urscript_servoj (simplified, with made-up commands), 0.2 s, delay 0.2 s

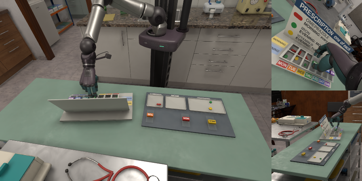R joints 54 67 59 86 -51 27 -18, 641 -93 892, 0 0 -100, 88 48 0, 28, tips 15 25 125, 24 68 126, 6 68 125, -10 41 62, -22 40 56. Torso joints 706. Base. Camera 988 385 1414, -61 -38 -69, -50 87 -4
servoj([0.9434, 1.1753, 1.0324, 1.5062, -0.8871, 0.4717, -0.3115])
rq_move(180)
set_thumb([0.015, 0.025, 0.125])
set_index([0.024, 0.068, 0.126])
set_middle([0.006, 0.068, 0.125])
set_ring([-0.010, 0.041, 0.062])
set_little([-0.022, 0.040, 0.056])
set_torso([0.706])
set_base([0.000, 0.000, 0.0000])

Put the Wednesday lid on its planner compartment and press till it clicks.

servoj([0.7329, 0.8849, 0.7806, 1.8191, -0.9569, 0.1638, 0.1191])
rq_move(181)
set_index([0.024, 0.068, 0.125])
set_ring([-0.010, 0.041, 0.064])
set_little([-0.022, 0.040, 0.058])
